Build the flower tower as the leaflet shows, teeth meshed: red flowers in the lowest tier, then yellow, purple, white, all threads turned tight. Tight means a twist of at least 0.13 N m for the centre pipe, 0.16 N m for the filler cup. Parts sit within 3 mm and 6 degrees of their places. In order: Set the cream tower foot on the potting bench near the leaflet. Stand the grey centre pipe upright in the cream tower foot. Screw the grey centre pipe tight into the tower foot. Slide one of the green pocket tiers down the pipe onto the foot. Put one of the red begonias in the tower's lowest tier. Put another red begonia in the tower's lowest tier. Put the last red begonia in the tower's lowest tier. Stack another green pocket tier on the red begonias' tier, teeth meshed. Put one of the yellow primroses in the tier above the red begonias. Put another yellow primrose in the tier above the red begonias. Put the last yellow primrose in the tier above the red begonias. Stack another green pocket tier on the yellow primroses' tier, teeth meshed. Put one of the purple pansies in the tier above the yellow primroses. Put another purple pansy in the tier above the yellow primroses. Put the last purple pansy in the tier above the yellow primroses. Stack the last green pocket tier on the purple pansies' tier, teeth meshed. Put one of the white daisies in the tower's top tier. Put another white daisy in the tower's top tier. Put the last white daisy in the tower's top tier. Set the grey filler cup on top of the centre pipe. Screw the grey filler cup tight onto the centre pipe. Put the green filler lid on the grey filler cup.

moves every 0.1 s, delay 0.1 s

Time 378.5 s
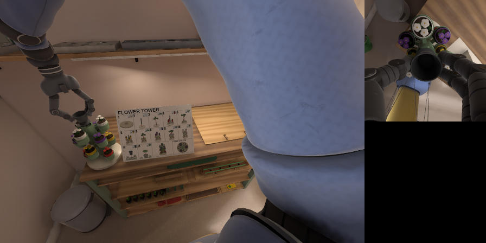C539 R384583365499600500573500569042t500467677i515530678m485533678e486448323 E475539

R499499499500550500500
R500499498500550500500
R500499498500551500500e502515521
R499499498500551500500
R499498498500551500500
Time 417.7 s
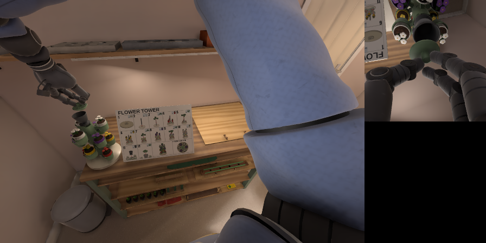C539 R385569371485590540401483500001t500487676i515517679m485505676e504460351 E475539

Rt500502499i500494498m500502501
hold
Ri500495498
R500499497
R500501493
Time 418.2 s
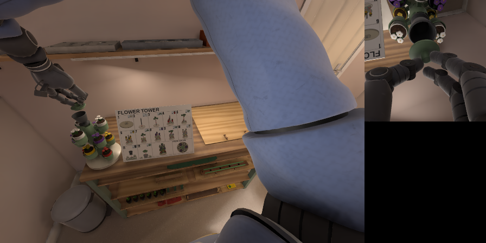C539 R384569371484590541401483500003t500486676i515517678m485506677e501460349 E475539

R499504490
R499508488
R499510488
R499509491
R500508496
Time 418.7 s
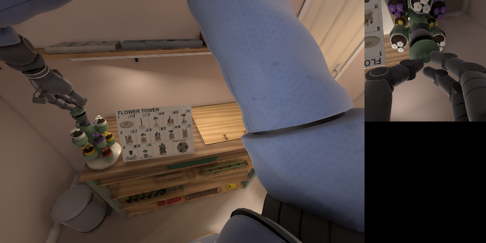C539 R384574366484590541401483500003t500486676i515517678m485506677e499462349 E475539

R500507498
R500505499t500502499i500496498
Rt500501500i500498500
Rt500499500i500501500
Rt500498500i500502500m500502500
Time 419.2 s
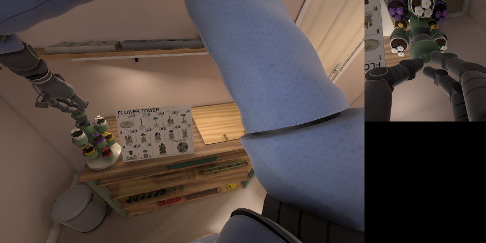C539 R384576366484590541401483500004t500485677i515517678m485506677e498463350 E475539

R499500498t500497500i500504500m500504500
Rt500496500i500504500m500505500
Rt500491500i500509500m500513501
Rt500490500i500506500m500512501
Rt500490501i500501500m500509501
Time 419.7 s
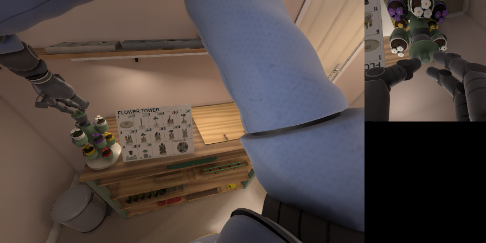C539 R384576366484590541401483500017t500480676i515524678m485516677e498463350 E475539

Rt500492501i500498500
Rm500502500
hold
Ri500499500
Rt500497502
hold
Rt500498502
R500500499t500493501i500505500m500505500
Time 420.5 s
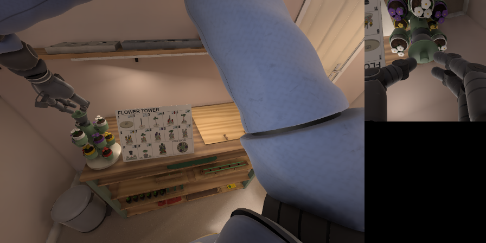C539 R384576366484590541401483500026t500474676i515523678m485522678e498463350 E475539

R500496499t500483501i500513500m500513500e500498498
R500490499t500481500
R499479498t500493499
R499469498t500502499
R500463498t500505500e507486489
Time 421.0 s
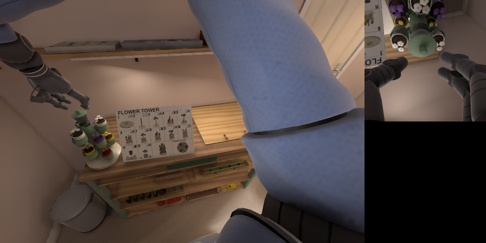C539 R384570366484590541402483500054t500458677i515535678m485535678e500460348 E475539

R500462498e507485488
R499468498t500502500e505489490
R499480499e502489488
R499490499e500492490
hold
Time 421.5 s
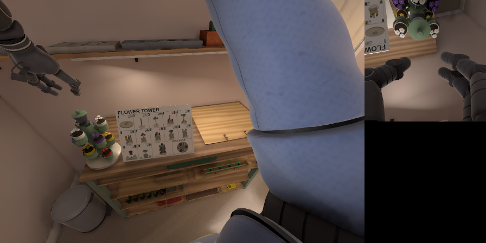C539 R384554366484590541401483500050t500463677i515536678m485535678e503452342 E475539

hold
hold
hold
R501501499499502500500t500498500i500502500m500502500
R502503501497504500500
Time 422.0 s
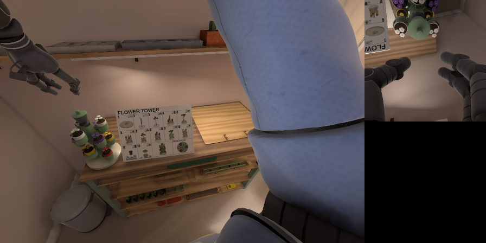C539 R384554366484590541401483500050t500463677i515536678m485535678e504451340 E475539

R503506503495508501500
R505508505493511502500
R506511506492513502500e499507508
R507513507492515502500e498502502
R507515505492514501500e498508508
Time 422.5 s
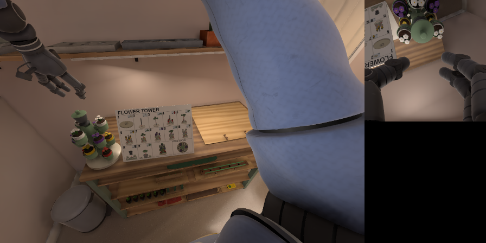C539 R387560370490594531405482525054t500461677i515537678m485537678e504455344 E475539

R508517506492514501500e500516517
R508519508491515501500e501520521
R509521509491515501500e501522522
R510523508492515500500e502523523
R510524508492514500500e502523522
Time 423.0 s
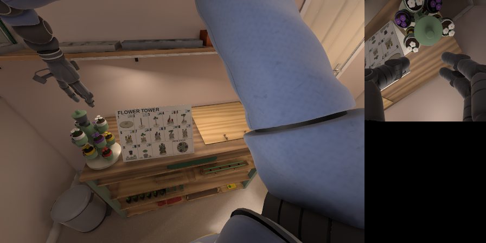C539 R392571374495598519415486551054t500461677i515537678m485537678e505462352 E475539

R509525505492514500500
R508524501492515499500
R506523496493515499500
R503521491493513499500
R501515490494509499500
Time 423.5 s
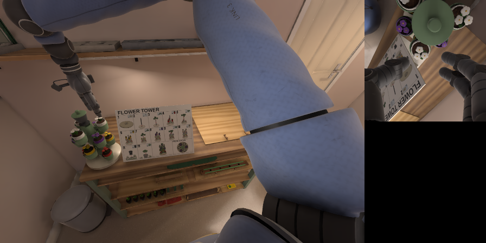C539 R397584374499600505433496574054t500461677i515537678m485537678e506474363 E475539

R501509493497506500500
R500504495499503500500
hold
hold
hold
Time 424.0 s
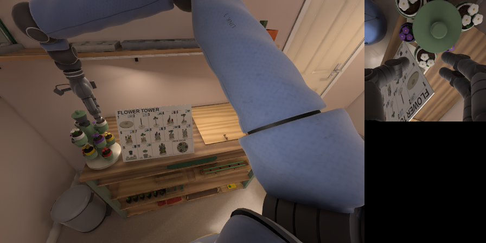C539 R397588372500600500439500579054t500461677i515537678m485537678e505479367 E475539

R500502499
R500507499i500499500e498504502
R500512499t500503500i500497500m500498500e497507504
R499515498i500498500e497511506
R499516499i500498500m500498500e497511506
R500513499
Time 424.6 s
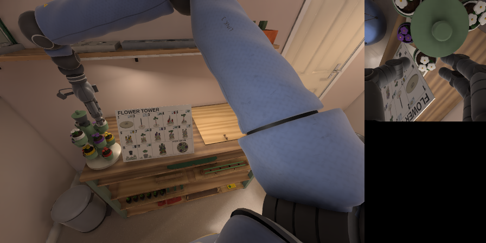C539 R397594372500600500439500579050t500463677i515535678m485536678e505482368 E475539

R500507499
R500504498
hold
hold
R499499499t500504500i500495500m500496500
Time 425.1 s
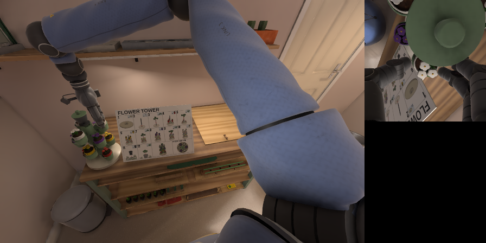C539 R397598372500600500439500579049t500464677i515535678m485535678e504484370 E475539

Rt500505500
Rt500505500i500495500m500495500
Rt500505500i500495500m500496500
Rt500501500i500495500m500496500
Ri500500499m500499500
Rt500504499i500498499m500499500
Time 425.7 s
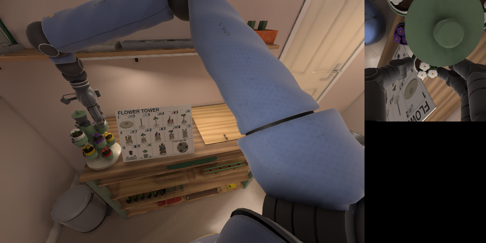C539 R397598372500600500439500579038t500468677i515529679m485529678e504484370 E475539

Rt500507498i500496499m500498499
hold
Rm500497499
Rm500496499
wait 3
R500498499
R500497498
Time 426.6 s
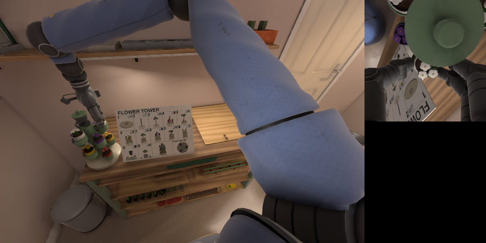C539 R397598372500600500439500579037t500470676i515529678m485530678e504484370 E475539

hold
R499499497
R499501497t500504499i500496499m500497499
Rt500501500i500499500m500499500
Rt500499500i500501500m500501500
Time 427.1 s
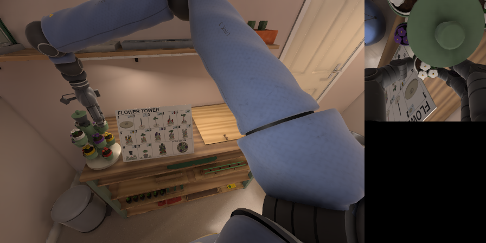C539 R397599372500600500439500579037t500470676i515529678m485529678e504484370 E475539

Rt500498500i500502500m500503500
Rt500497500i500504500m500504500
Rt500496500i500505500m500505500
Rt500496500i500505500
Rt500497500
